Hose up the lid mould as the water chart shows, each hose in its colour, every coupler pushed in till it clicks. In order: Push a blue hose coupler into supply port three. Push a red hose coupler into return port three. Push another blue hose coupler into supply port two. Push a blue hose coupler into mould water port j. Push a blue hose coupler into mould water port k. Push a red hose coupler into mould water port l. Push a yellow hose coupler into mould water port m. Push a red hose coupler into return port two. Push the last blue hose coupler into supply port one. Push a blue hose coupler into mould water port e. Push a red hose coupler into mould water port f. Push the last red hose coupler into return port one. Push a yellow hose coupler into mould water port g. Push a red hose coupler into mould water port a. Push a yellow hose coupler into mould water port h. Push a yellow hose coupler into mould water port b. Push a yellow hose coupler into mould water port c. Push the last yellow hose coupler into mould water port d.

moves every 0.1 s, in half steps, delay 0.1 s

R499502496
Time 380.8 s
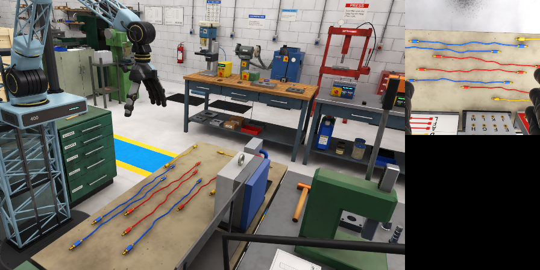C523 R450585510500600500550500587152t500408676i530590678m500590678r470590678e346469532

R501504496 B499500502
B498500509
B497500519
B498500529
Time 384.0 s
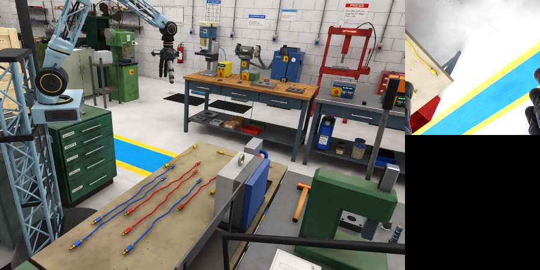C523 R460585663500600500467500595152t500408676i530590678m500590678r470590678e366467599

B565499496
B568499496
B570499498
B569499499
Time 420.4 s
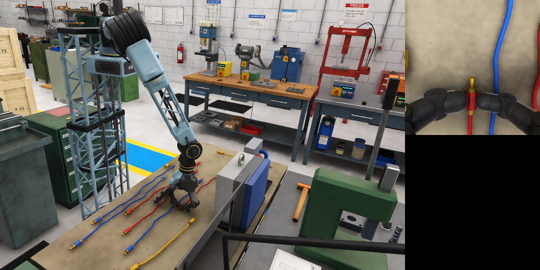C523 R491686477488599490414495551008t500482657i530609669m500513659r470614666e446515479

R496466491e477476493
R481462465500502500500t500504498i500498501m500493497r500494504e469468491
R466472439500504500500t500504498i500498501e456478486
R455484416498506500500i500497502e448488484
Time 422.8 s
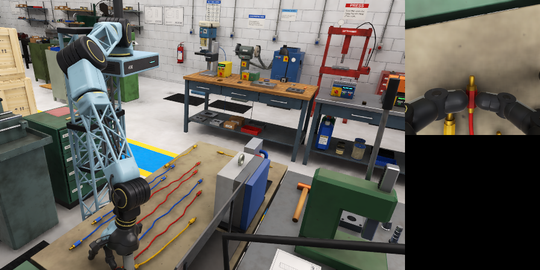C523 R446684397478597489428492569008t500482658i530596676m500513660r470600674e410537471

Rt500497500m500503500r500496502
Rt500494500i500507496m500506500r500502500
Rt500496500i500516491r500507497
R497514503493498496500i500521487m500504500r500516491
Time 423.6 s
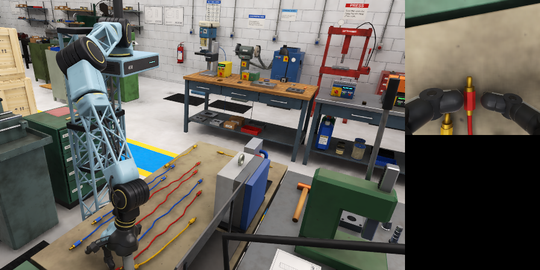C523 R445686398479597487428493569020t500477658i530619662m500520660r470617663e409537471

Rr500506494
Rr500501500
Ri500502498r500497503
R502498500r500497503
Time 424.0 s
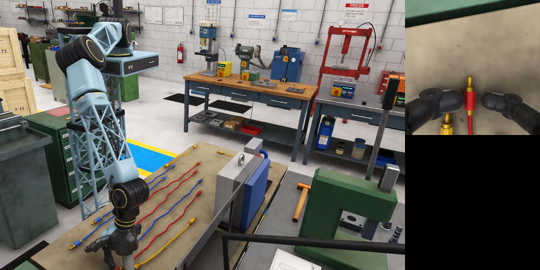C523 R445686398480597486428495569020t500477658i530622659m500520660r470628654e409537471

R502476500
R503450505r500501499
R511436523502500498500
R522438548505498495500
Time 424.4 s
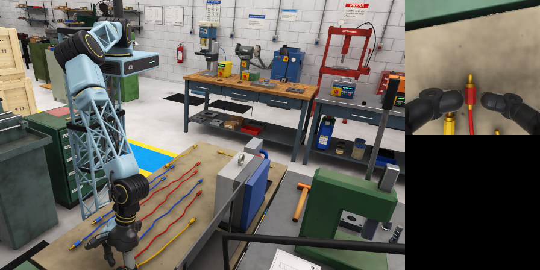C523 R446681398480597485428495569020t500477658i530622659m500520660r470622659e408531471

R534450569508496493500e488430499
R539464584510496494500e489442502
R543476594512496494500e491456502
R545480592512494492500e493462503
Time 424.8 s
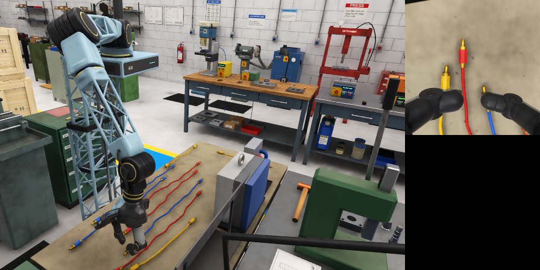C523 R452670412484598489426495567020t500477658i530622659m500520660r470623658e406515471

R547488594512494490500e493472503
R545488594512494490500e493476503
R545490594514494491500e496486501
R547490594514494491500e498488502
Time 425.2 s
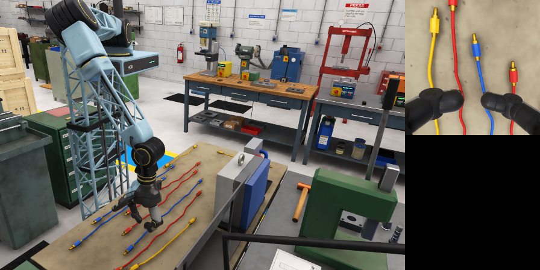C523 R462667432491599496423495563020t500477658i530622659m500520660r470623658e406508471

R547492594514494491500e498490502
R545494594514494491500e500500500
R545494594514494491500e498502500
R545494594514494491500e498504500
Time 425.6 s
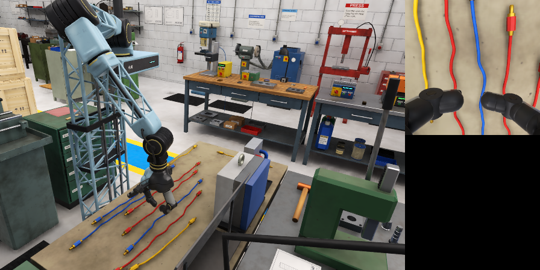C523 R472665453497600505420495559020t500477658i530622659m500520660r470623658e407505472

R545494594514494491500e502510498
R547494594514494491500e502510498
R545494592514494491500e504510499
R545496594514494491500e513516499
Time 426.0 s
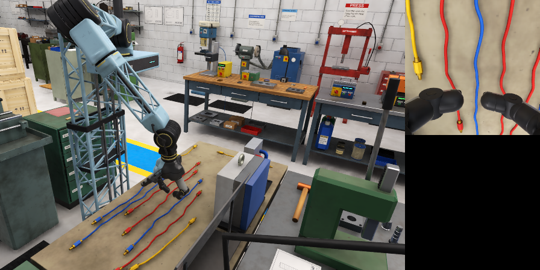C523 R482664473503599514417495555020t500477658i530622659m500520660r470623658e408505472

R545496594514494493500e515516499
R545496594512494492500e518518500
R545498592512494492500e520518500
R543498592512494494500e528518502
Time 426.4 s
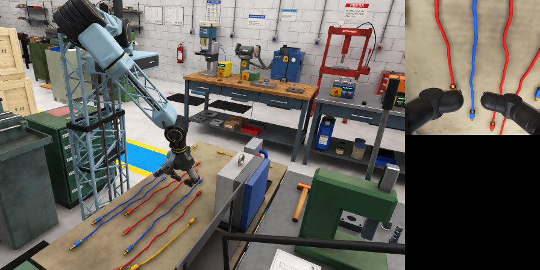C523 R493663494508597523414495551020t500477658i530622659m500520660r470623658e412508472

R542502589510494494500e534522502
R540508585510496494500
R532520567507498495500
R521534546
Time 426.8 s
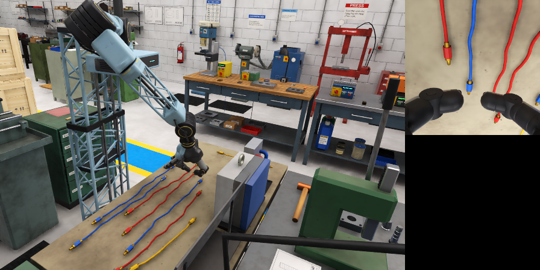C523 R502664513511595530412495547020t500477658i530623659m500520660r470623658e420511472

R511524523502498498500
R503510507
hold
R500500500
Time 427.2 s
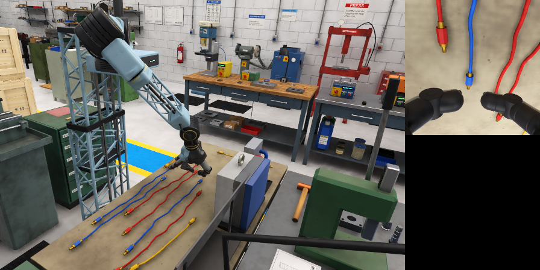C523 R505669520511594532411495546020t500477658i530623659m500520660r470623658e425516473

hold
hold
R508526512
R515554524500502500500
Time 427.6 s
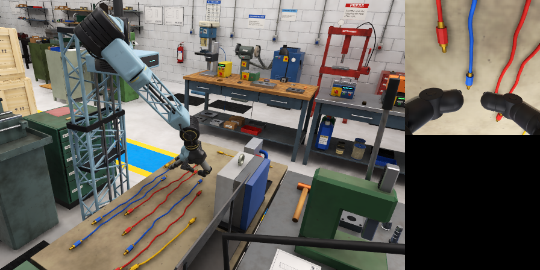C523 R505669520511594533411495546020t500477658i530623659m500520660r470623658e425516473

R515566526
R511560517
R502548509
R502534502
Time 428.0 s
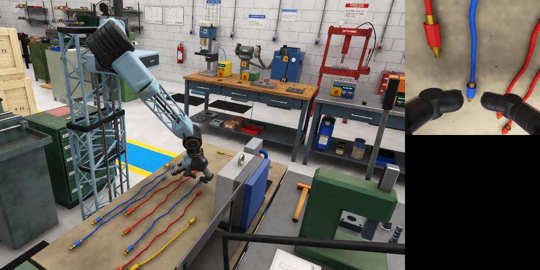C523 R508682524511594533412495547020t500477658i530623659m500520660r470623658e433526475

R502518500e502520502
R500506500e494506499
hold
hold
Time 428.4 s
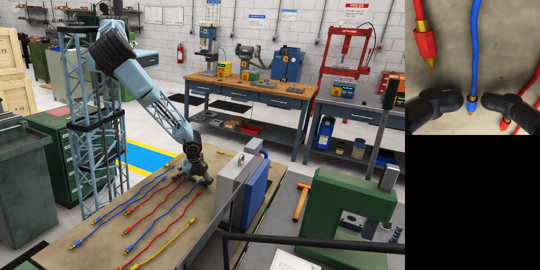C523 R508686524512594532412495547020t500477658i530623659m500520660r470623658e433530475

hold
hold
R500502500
R500506500
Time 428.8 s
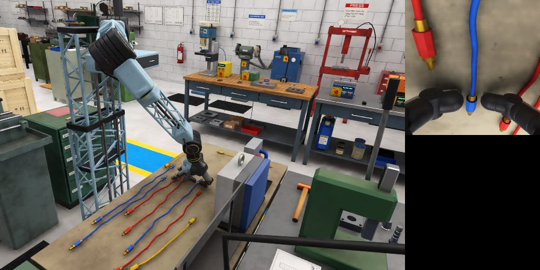C523 R508686524512594532412495547020t500477658i530623659m500520660r470623658e433530475

R500508500
R500508500i500502498
R500508500i500502498
R500500500i500502498
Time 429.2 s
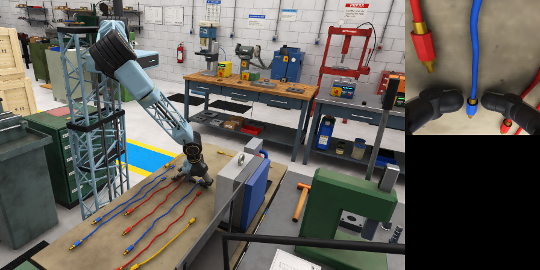C523 R508687524511594532412495547020t500477657i530623658m500520660r470623658e434531475

R498498500t500500501i500502498
Ri500503497
hold
hold
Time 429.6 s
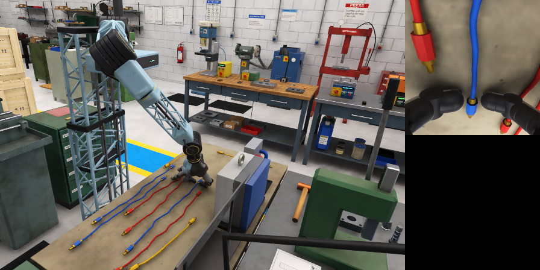C523 R508687524511594532412495547020t500477658i530623658m500520660r470623658e434531475

Ri500503496
hold
R498502500i500504495
R496502499t500503500i500503497m500497500r500502498
Rt500505500i500502498m500495500
Rm500495500
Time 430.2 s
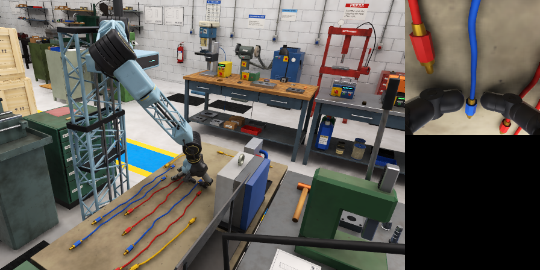C523 R508687524511594532412495547018t500478658i530623659m500519660r470623659e433531475

Rt500504500m500495500r500502498
Rt500503500m500495500
Rt500503500m500495500
Rt500503500m500495500
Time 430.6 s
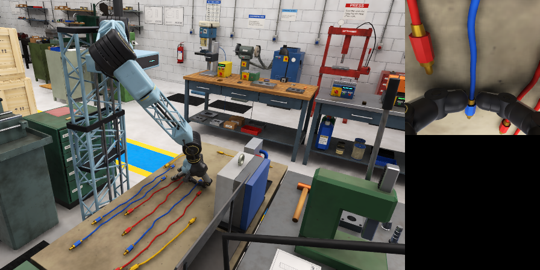C523 R508687524511594532412494547007t500483658i530622659m500513660r470622659e433531475

Rt500504500m500495500
Rt500504500m500495500
Rt500502499i500502498m500496498r500502498
Rt500504498i500499501m500493496r500499500
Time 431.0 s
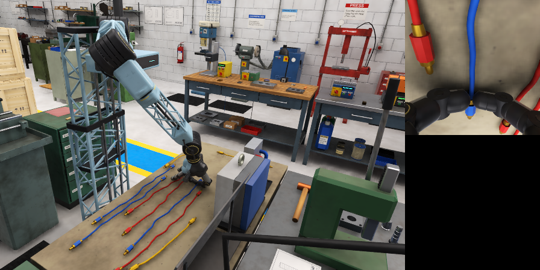C523 R508687524511594532412494547002t500485658i530622659m500510661r470622659e433531475

Rt500505497i500497503m500492495r500497502
Ri500495504m500491495r500497503
Ri500494505r500499501
Rt500506497i500493505m500490494r500499500
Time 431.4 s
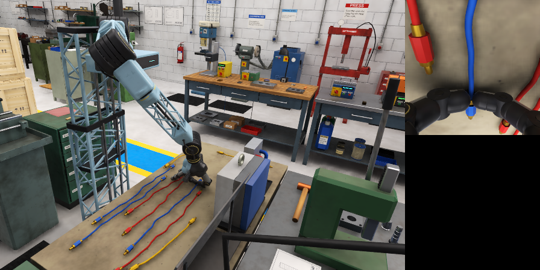C523 R508687524511594532412494547001t500485658i530622660m500510661r470616665e433531475

R500494500t500506496i500492506m500489493r500498501
R500472500500502498500
R505452503500510500500t500507496i500492506m500487493r500493505
R512442511502522502500i500492505m500488493r500492505
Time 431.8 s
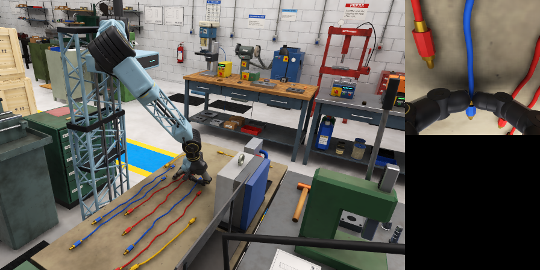C523 R508683524512594532413494548001t500485658i530615665m500510661r470614665e433529475

R518448522503532507500t500508495i500492505m500487492r500492505
R524462530503536507500t500509495i500492505m500486491r500493504e547444517
R529474535505536507500i500492505m500485491r500492504e558450523
R527484537505536507500t500510494i500492505r500492504e573454533
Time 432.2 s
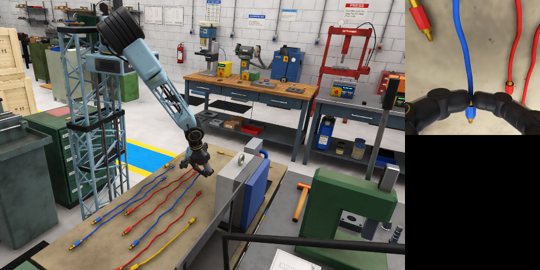C523 R512673529516594530427491568000t500485658i530606671m500509661r470605671e441515477

R529488535505536505500i500492504r500493503e581452541
R526492532505532505500r500494503e589454551
R523494528503530505500e590454557
R519496527503528505500i500497501e595456568
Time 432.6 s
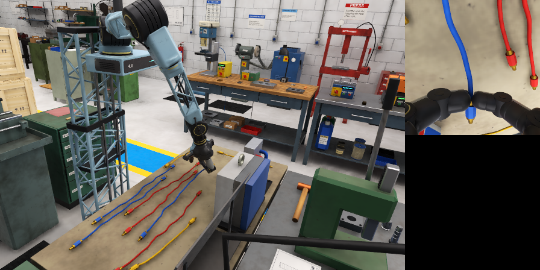C523 R519671536520594528448486584000t500486658i530597675m500509661r470596675e459504486

R517494526505526505500e603452582
R519496525503526505500e591462580
R521498525503530505500e576474572
R527496526503538505500e580476581
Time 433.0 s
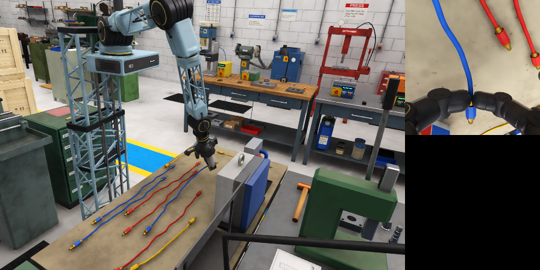C523 R523670541522594527465482592000t500486658i530595676m500509661r470595676e477496500

R530496529503538503500e567480574
R530498531505536503500e554488563
R528498529505536503500e547492558
R530498529505536503500e542496552
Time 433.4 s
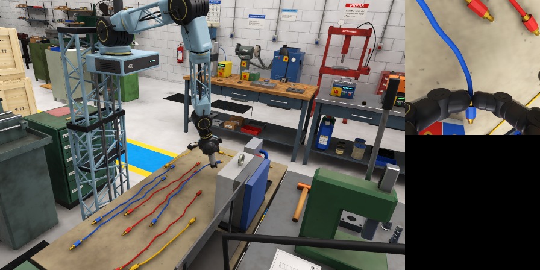C523 R530669548528593523494478597000t500486658i530595676m500509661r470595676e492492515

R532500532506538501500
R536500533506538501500
R539502529506536501500
R544506524506536499500
